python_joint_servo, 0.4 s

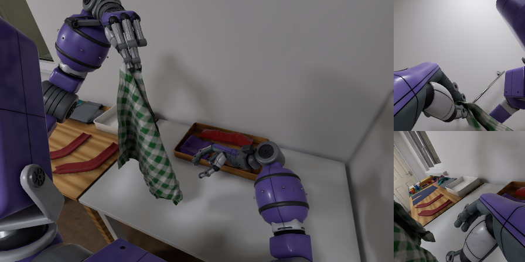R joints 84 49 -40 88 123 -77 5, 494 -128 967, -57 63 -53, 74 67 0, 44, tips 15 17 124, 24 76 125, 7 77 125, -10 41 66. L joints 135 15 -42 62 145 -93 -38, 409 -26 1322, -33 -52 -79, 42 67 -61, 0, tips 15 -39 125, 23 -49 125, 8 -49 126, -10 -43 56. Torso joints 343. Base. Camera 84 -318 1468, 71 34 -61, 41 -91 -3
right.servo_j([1.468, 0.860, -0.704, 1.533, 2.141, -1.335, 0.085])
right.gripper.move(0.044)
right.move_thumb(0.015, 0.017, 0.124)
right.move_index(0.024, 0.076, 0.125)
right.move_middle(0.007, 0.077, 0.125)
right.move_ring(-0.010, 0.041, 0.066)
left.servo_j([2.354, 0.256, -0.736, 1.081, 2.523, -1.630, -0.668])
left.gripper.move(0.000)
left.move_thumb(0.015, -0.039, 0.125)
left.move_index(0.023, -0.049, 0.125)
left.move_middle(0.008, -0.049, 0.126)
left.move_ring(-0.010, -0.043, 0.056)
torso.move(0.343)
base.move(0.000, 0.000, 0.000)

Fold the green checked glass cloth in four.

right.servo_j([1.433, 0.864, -0.699, 1.591, 2.141, -1.273, 0.135])
right.gripper.move(0.030)
right.move_thumb(0.015, 0.023, 0.124)
right.move_index(0.024, 0.068, 0.125)
right.move_middle(0.007, 0.068, 0.125)
right.move_ring(-0.010, 0.041, 0.065)
left.move_thumb(0.017, -0.061, 0.117)
left.move_index(0.022, -0.042, 0.121)
left.move_middle(0.005, -0.038, 0.120)
left.move_ring(-0.010, -0.042, 0.056)
